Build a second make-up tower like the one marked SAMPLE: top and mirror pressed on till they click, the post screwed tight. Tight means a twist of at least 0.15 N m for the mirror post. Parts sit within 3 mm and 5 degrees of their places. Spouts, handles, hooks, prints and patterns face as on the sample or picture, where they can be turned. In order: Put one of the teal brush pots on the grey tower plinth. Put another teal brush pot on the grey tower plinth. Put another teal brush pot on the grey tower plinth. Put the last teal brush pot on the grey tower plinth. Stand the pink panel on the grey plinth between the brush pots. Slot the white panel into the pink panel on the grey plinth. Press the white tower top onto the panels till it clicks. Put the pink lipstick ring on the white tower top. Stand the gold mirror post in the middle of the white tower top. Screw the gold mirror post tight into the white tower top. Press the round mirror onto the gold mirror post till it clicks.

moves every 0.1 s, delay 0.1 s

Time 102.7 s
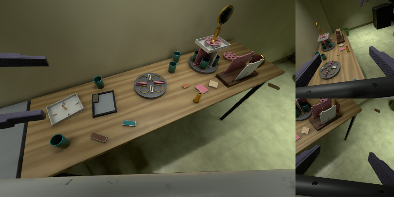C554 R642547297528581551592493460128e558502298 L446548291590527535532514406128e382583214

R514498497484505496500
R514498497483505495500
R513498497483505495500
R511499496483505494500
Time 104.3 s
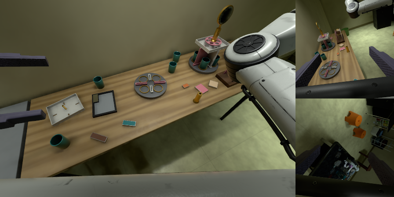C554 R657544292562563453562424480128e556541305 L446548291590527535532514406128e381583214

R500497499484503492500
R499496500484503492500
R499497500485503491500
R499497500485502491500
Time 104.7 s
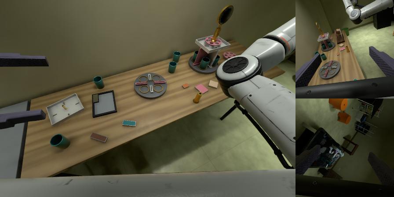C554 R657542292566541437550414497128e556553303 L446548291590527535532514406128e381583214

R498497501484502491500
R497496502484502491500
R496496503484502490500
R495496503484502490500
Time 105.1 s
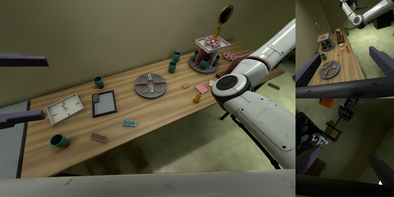C554 R656541292569514429537409517128e557564299 L446548291590527535532514406128e381583214

R494496504484502491500
R494496505484501491500
R493496506484501490500
R492495506485501490500
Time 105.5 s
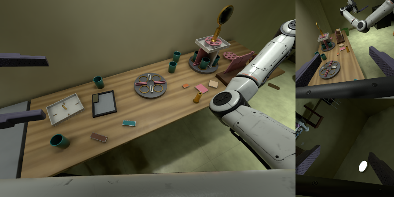C554 R653539294567486427524411539128e559574294 L446548291590527535532514406128e381583214

R492496507485501491500
R491497508484501490500
R490497510484501490500
R489497510484501490500
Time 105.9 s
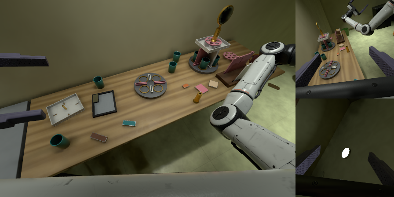C554 R649537298562459433511420559128e561583287 L446548291590527535532514406128e381583214

R488497511484500490500
R487498512485500490500
R486499513485500490500
R486500514484500490500
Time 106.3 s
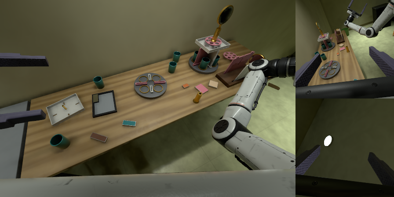C554 R643536303553435445500436577128e564591280 L446548291590527535532514406128e381583214

R485501515484501490500
R484501515485501490500
R484501515486500490500
R485502515487500491500
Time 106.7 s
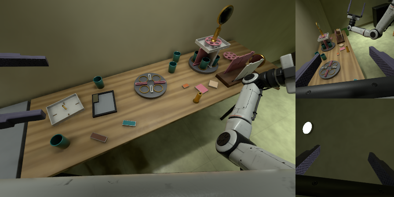C554 R636537309541417463492456590128e567597272 L446548291590527535532514406128e381583214

R489502511491500493500
R493501506495500495500
R497500503497500498500
R499500501
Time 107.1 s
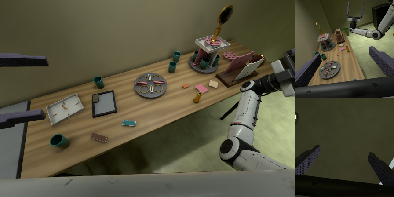C554 R632538313533409473488468594128e570600268 L446548291590527535532514406128e381583214

hold
hold
R498501502499500498500
R495501505496500497500
R490503510492500494500
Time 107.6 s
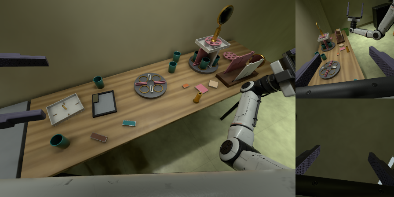C554 R631538314532409475488470595128e570600267 L446548291590527535532514406128e381583214

R484505514489500492496
R482506517487500490500e511506484
R479507519486500489494e513506483
R478509520486500488500
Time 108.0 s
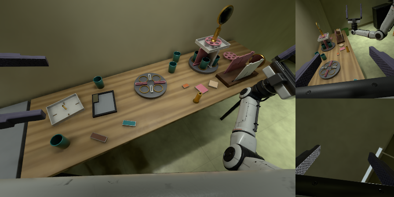C554 R625540320521403489486486598127e573602262 L446548291590527535532514406128e382583214

R478510521486500488500
R477511522486500488500
R476513521486500487496
R476514522486500487500
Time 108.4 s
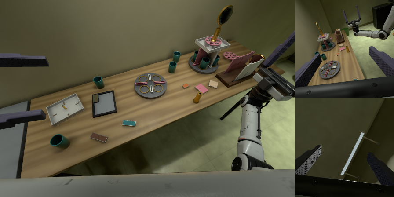C554 R615544329503401510485510598122e578604256 L446548291590527535532514406128e381583214

R476515522487500487500
R475516522487500487500
R476517522487500486496
R476518522488499486500
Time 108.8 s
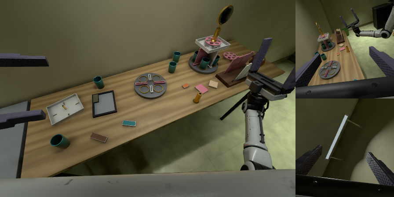C554 R604551338484406530490532594118e583605251 L446548291590527535532514406128e382583214

R475519522488499486500
R475520522488500486500
R475521521488499486496
R476522521488499485500
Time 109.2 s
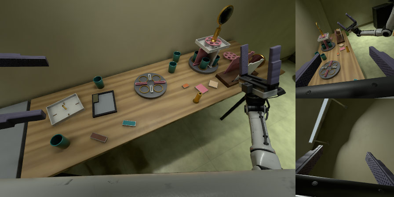C554 R593559348464419546498550587114e588604249 L446548291590527535532514406128e382583214

R476522522489499485500
R476523522489499485500
R477523521489499485495
R478523521489499485500
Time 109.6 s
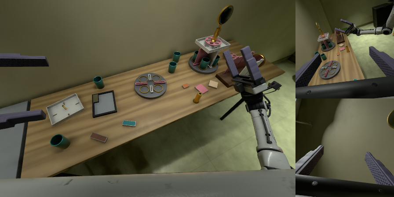C554 R582569358447438558510563577110e593601248 L446548291590527535532514406128e382583214

R478524521489499485500
R479524520489498485500
R479523520490498484496
R480523520490499484500
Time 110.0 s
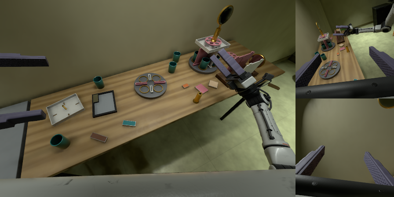C554 R572580367434462564524571567105e599598251 L446548291590527535532514406128e382583214

R480523520490499485500
R481522519490499484500
R482521518490499484495
R484520518491500484500
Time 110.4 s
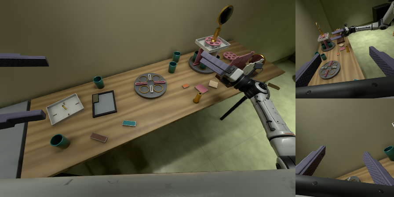C554 R563590376426488567540572557101e604592256 L446548291590527535532514406128e382583214

R484519518491500484500
R485518517491500483500
R486518516491501483496
R487517515492502484500
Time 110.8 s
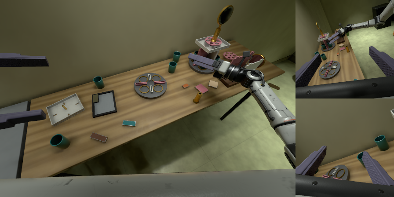C554 R555599383427516566557567548096e607585264 L446548291590527535532514406128e382583214

R487516515492502484500
R489515514492502483500
R490514513493503482495
R490514512494504483500
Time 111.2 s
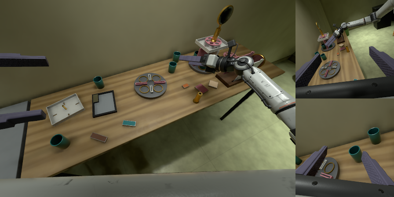C554 R550606390436541565574555539092e608576273 L446548291590527535532514406128e382583214

R490513511495504483500
R491513510496505483500e486492518
R492513509497506483496
R493514507498506482500
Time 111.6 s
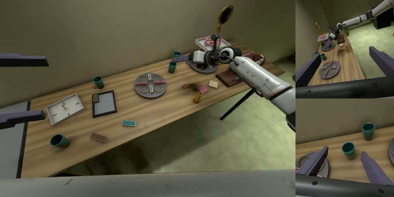C554 R545612395454561565589536530087e604569282 L446548291590527535532514406128e381583214

R494513506500506482500
R494513503501506484500
R495512502502506486497
R498509501502504489500
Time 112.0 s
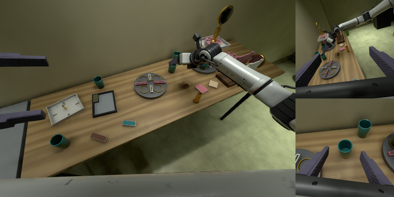C554 R542618397477570567597511521083e596569287 L446548291590527535532514406128e381583214

R499506500501502493500
hold
R500501500
hold
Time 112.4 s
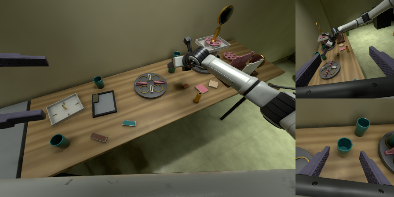C554 R541620398488571569598500518080e592570289 L446548291590527535532514406128e381583214

hold
R499504503
R498508508501501500500
R496514514
R496520519
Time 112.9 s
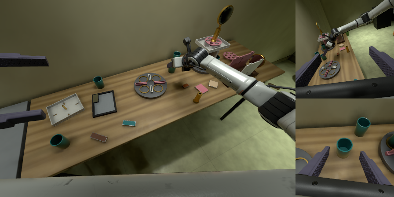C554 R541622399488571570599500517080e590570290 L446548291590527535532514406128e381583214

R496520519
R496518517500500500485
R497513513
R499508508
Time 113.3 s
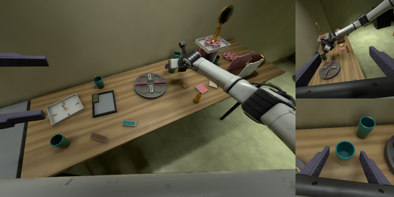C554 R539631407488571570599500517080e579570293 L446548291590527535532514406128e381583214

R500504504
hold
hold
R500500499500500500474
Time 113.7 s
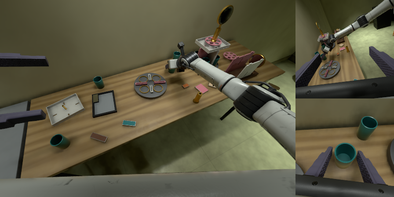C554 R539633410488571570599500517065e575570295 L446548291590527535532514406128e381583214

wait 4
R500501500500500500490
hold
hold
R500495500
R500488499
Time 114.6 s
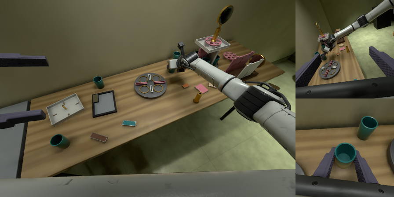C554 R539633410488570570599500517047e576570295 L446548291590527535532514406128e381583214

R496478496500499500500
R491473491500498500500
R481472483500497500500
R473474475500495500500
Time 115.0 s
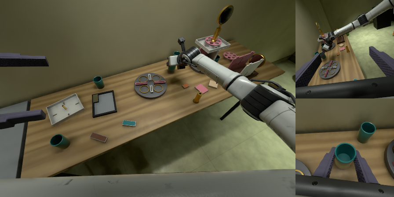C554 R537625407487570570598500518047e580569294 L446548291590527535532514406128e381583214

R467480471500492500500
R463486469500490500500
R462494469499491500500
R464502472499493500500
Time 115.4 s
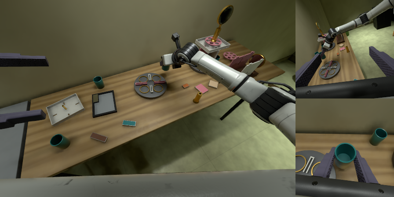C554 R523615395480570568596499529047e586569292 L446548291590527535532514406128e381583214

R474512480500495500500
R485520488500497501500
R493519495
R498514499
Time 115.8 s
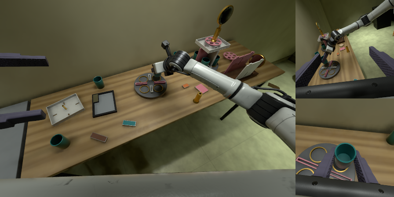C554 R512620386475570566593500536047e585573290 L446548291590527535532514406128e381583214

R500508500
hold
hold
hold
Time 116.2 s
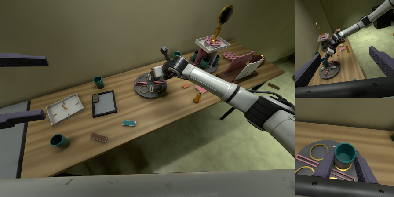C554 R511624385474570566593500536047e584575290 L446548291590527535532514406128e381583214

R500502500
R500505501
R500506501500500499500
R501506500
R500506499
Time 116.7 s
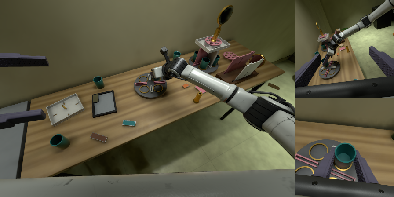C554 R511625385474571566593500536047e583575290 L446548291590527535532514406128e381583214

R500505500
hold
hold
R500501500500500500515
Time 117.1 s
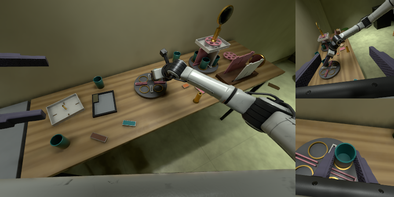C554 R511627385475571566593500536047e583576289 L446548291590527535532514406128e381583214

hold
hold
hold
hold
